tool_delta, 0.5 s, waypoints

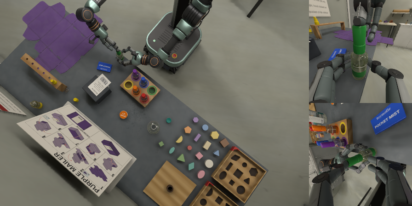R -228 1185 523, 50 76 -41, -60 65 47, 46, tips 0 -38 147, 12 25 146, -12 25 147. L -199 1247 505, -91 28 30, 32 2 95, 31, tips 0 21 144, 12 -27 147, -12 -26 147. Base. Camera 1303, 0 99 17, 100 0 0

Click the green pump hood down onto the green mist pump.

R498516515495499502484t500531494i500499500m500500500 L500500501500500500485t500472487i500526491m500526490 B500500500
